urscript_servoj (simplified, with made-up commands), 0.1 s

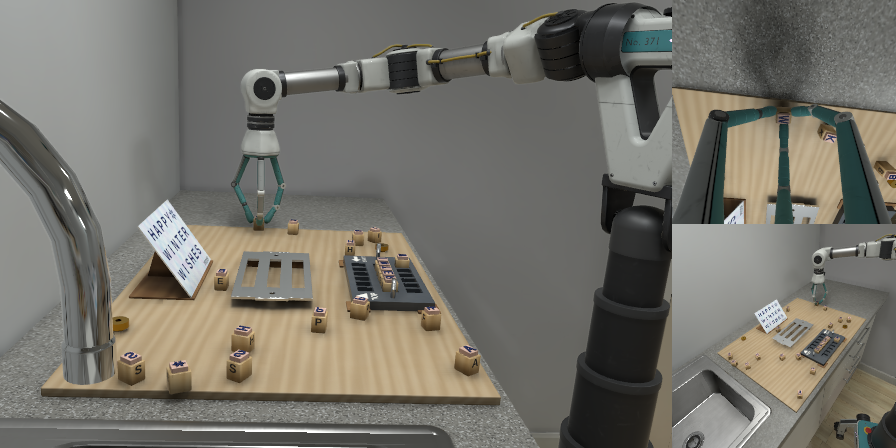R joints 59 75 -64 67 -96 82 38, 492 -597 36, -1 0 -100, -68 74 0, 22, tips 0 -19 199, 15 10 199, -13 7 198. Torso joints 460. Base. Camera 935 611 360, -45 -86 -25, -89 46 5
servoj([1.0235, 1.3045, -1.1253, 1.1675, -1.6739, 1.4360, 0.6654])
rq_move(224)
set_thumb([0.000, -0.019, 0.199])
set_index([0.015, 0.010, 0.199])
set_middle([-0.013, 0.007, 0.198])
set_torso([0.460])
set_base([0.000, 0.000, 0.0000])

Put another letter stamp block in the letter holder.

servoj([1.0308, 1.3080, -1.1221, 1.1710, -1.6745, 1.4465, 0.6653])
rq_move(245)
set_thumb([0.000, -0.012, 0.197])
set_index([0.009, 0.001, 0.196])
set_middle([-0.010, 0.005, 0.197])
